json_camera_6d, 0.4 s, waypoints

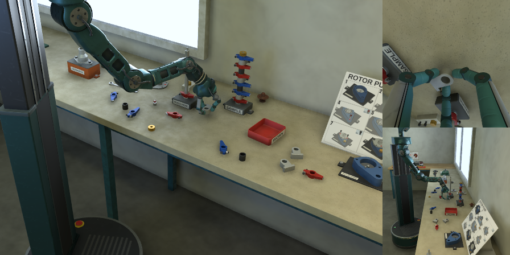R 65 -81 1997, 8 74 66, -100 5 7, 31, tips 0 -25 152, 19 11 151, -21 12 151. Base. Camera 1037, 2 -85 -53
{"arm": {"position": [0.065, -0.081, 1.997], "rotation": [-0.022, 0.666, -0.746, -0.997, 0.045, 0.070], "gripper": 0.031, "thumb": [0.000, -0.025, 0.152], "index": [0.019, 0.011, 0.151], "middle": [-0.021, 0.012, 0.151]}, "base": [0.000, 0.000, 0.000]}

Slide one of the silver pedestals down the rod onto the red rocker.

{"arm": {"position": [0.053, -0.152, 1.947], "rotation": [-0.001, 0.725, -0.689, -0.971, 0.164, 0.174], "gripper": 0.016, "thumb": [0.000, -0.017, 0.148], "index": [0.013, 0.007, 0.147], "middle": [-0.011, 0.005, 0.147]}, "base": [0.000, 0.000, 0.000]}
